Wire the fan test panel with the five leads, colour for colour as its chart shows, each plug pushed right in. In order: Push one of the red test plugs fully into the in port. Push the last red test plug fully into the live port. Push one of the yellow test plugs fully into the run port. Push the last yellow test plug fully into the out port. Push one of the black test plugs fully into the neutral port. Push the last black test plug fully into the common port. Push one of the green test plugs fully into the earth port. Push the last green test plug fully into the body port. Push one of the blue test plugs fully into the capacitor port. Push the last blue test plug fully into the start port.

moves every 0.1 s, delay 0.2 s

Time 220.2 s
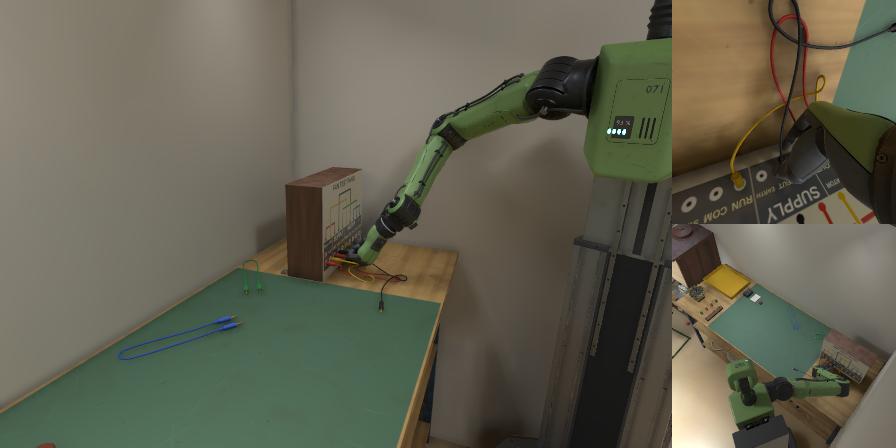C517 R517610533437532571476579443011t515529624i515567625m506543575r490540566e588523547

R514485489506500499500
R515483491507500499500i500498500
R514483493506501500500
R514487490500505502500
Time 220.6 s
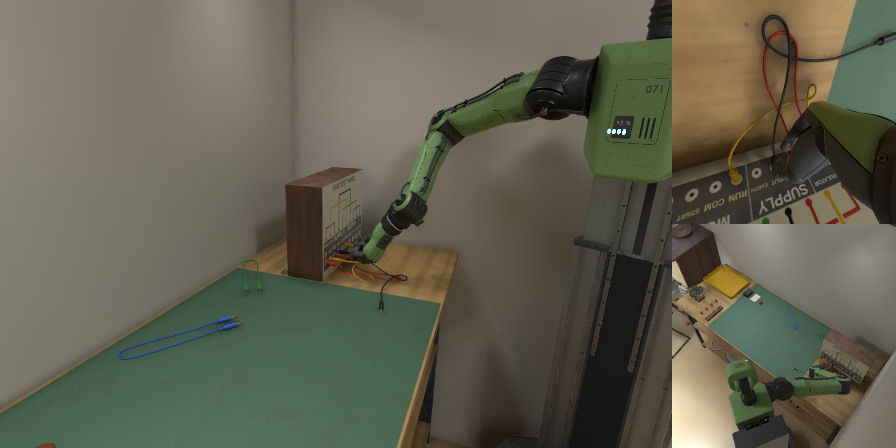C517 R521606529437529572477582447010t515529624i515565626m506543574r490540566e586519548

R513492486493510504500
R510498485487513505500
R506503485483514506500
R503506485481514506500
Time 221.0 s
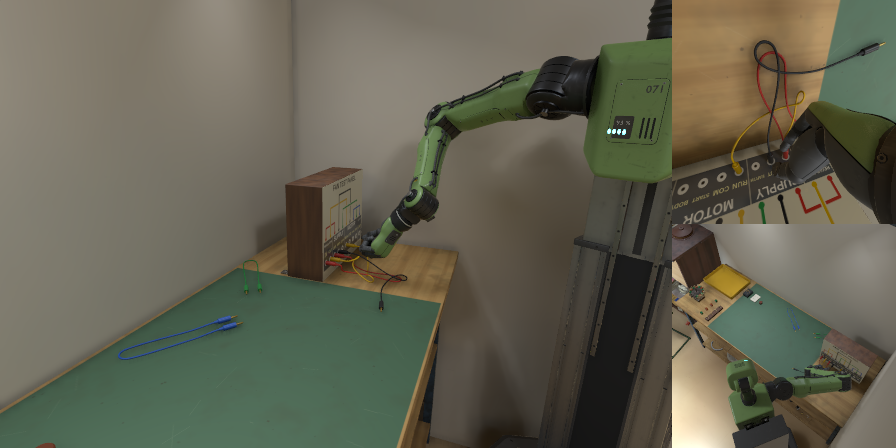C517 R527601525441527576472581449010t515529624i515564626m506543574r490540566e584516547

R502507485481514505500
R501506484481513505500
R502505483481514505500
R502505482481514505500
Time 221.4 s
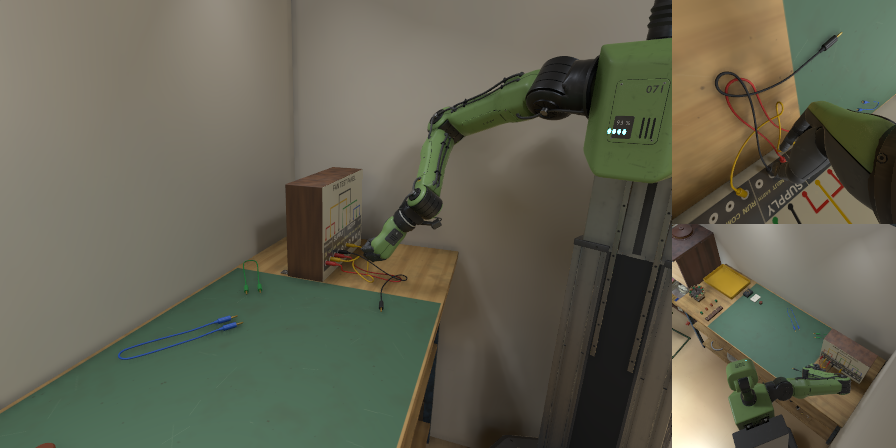C517 R530603519454543578454564438010t515529624i515564626m506543574r490540566e586520548

R501504481481514504500
R500504481480513504500
R499503481480513504500
R500503480481514503500
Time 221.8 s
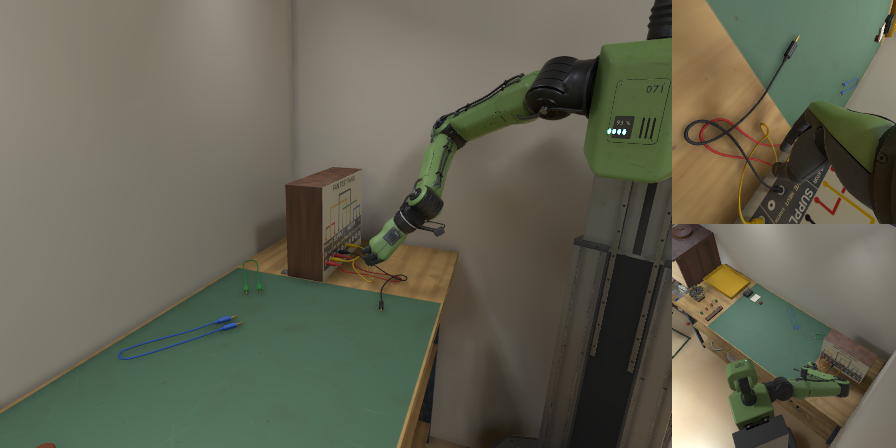C517 R531606512465560572438542434010t515529624i515564626m506543574r490540566e589524547

R500502479481514503500
R499501479480514503500
R499500479480514503500
R498499478480513502500
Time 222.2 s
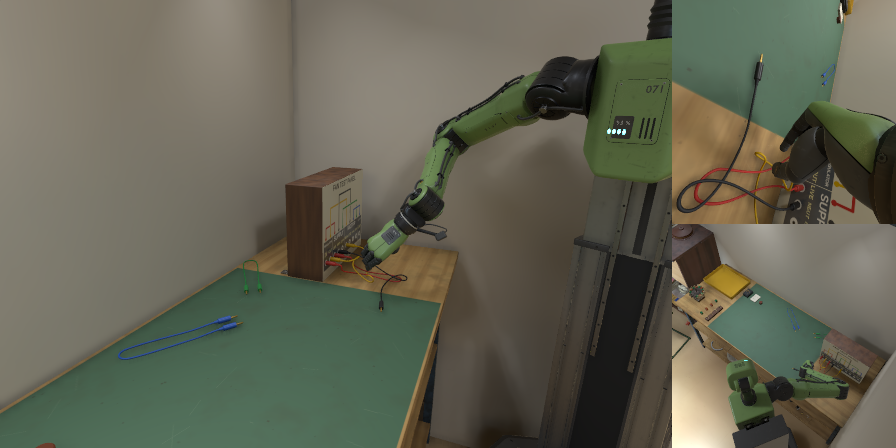C517 R531608502476579557422518441010t515529624i515564626m506543574r490540566e591528546

R498498478481513502500
R498498478480513502500
R498497478480514501500
R497496478480513501500
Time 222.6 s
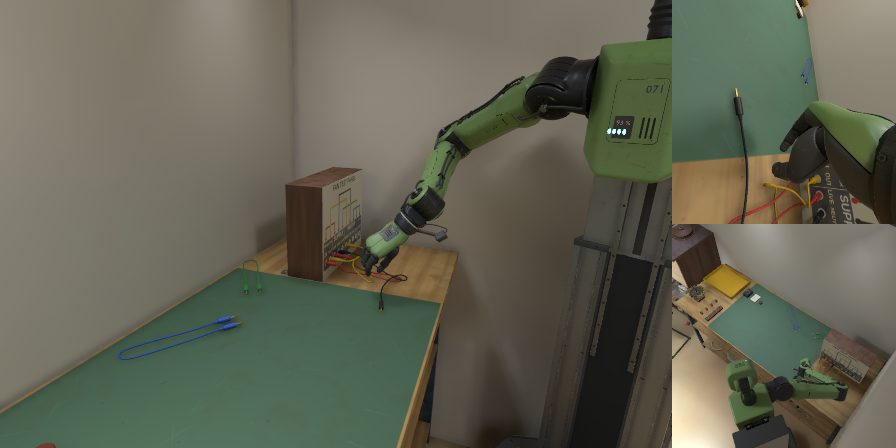C517 R531608493481590539412503452010t515529624i515564626m506543574r490540566e592530546

R497496477480513501500
R497495478480513500500
R497494480482512500500
R497494483485509500500
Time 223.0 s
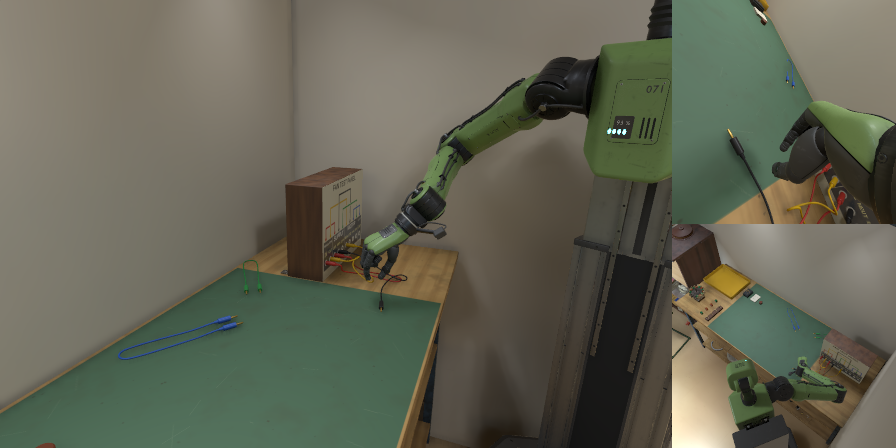C517 R530607483485598515405490471010t515529624i515564626m506543574r490540566e594535544

R498496487489507500500
R499498493493504500500
R499499497
hold
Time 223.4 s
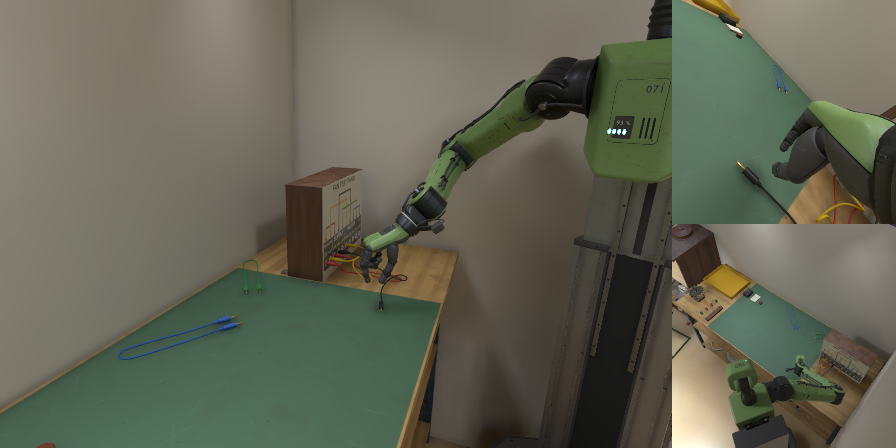C517 R529605476486599496402486487010t515529624i515564626m506543574r490540566e595538543

hold
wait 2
R501503500499503499500
R502508501498506498500
R505513500496509497500
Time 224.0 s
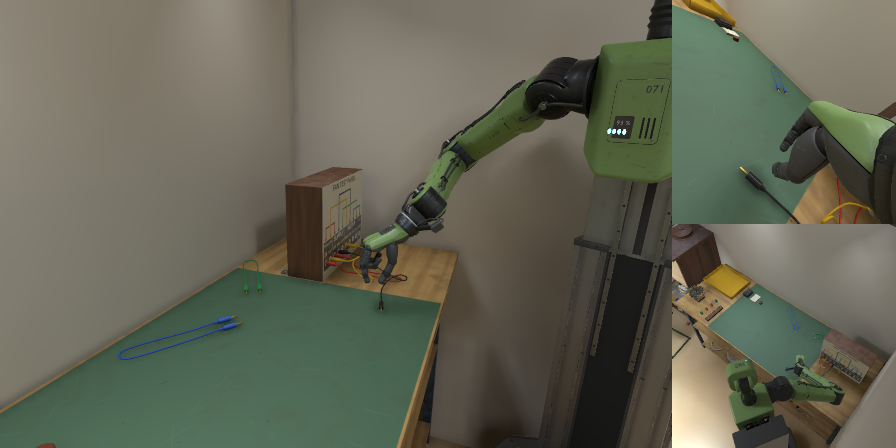C517 R528605475486599493402485489010t515529624i515564626m506543574r490540566e595538543

R506516499495511496500
R507518497494512495500
R508519496495511495500
R507520496496508496500
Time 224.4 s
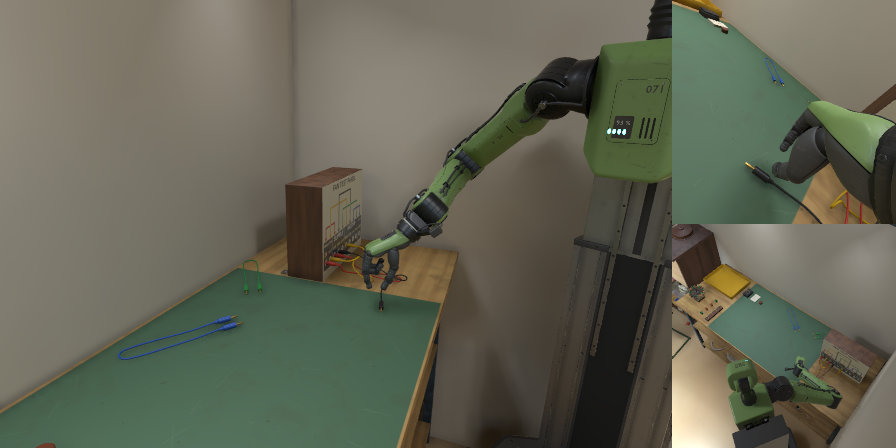C517 R530610475489599490401489501010t515529624i515564626m506543574r490540566e600545540

R504519497497505497500
R502515498499502498500
R500510499
R500505500500500499500
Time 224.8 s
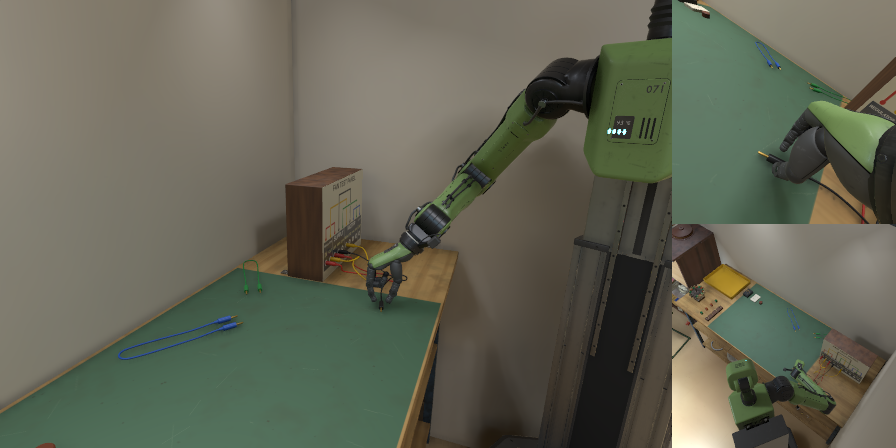C517 R533619473493599484401496514010t515529624i515564626m506543574r490540566e607555533

R500503501
Rt501499501
R498503501
hold
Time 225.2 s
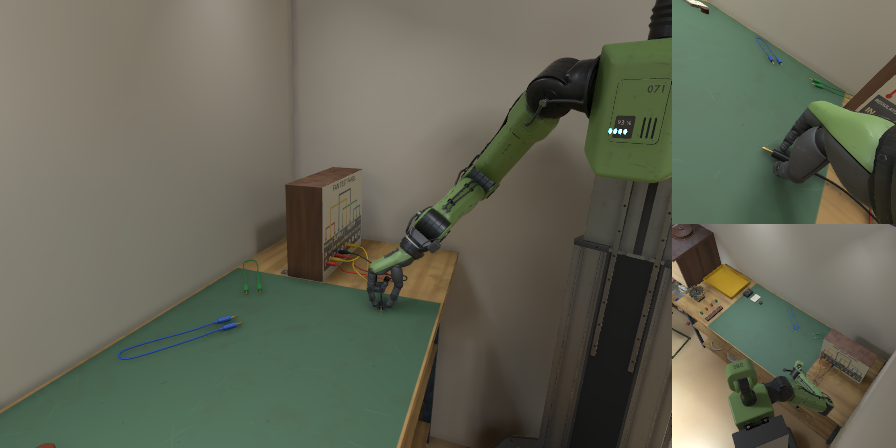C517 R533620473494599484401496514008t514531624i515564626m506543574r490540566e608556532

R497502501500500500500t502497501
R497501501t502496501
Rt502495502
R497501501
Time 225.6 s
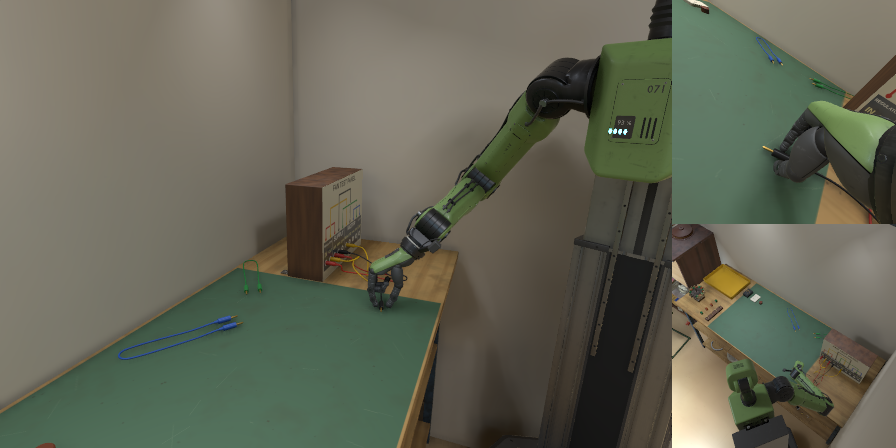C517 R534620472494599484401496514007t514532624i515564626m506543574r490540566e608556532

hold
Rt503495501
Rt502503500i500495500
Rt501505500i500494500
Ri501494500
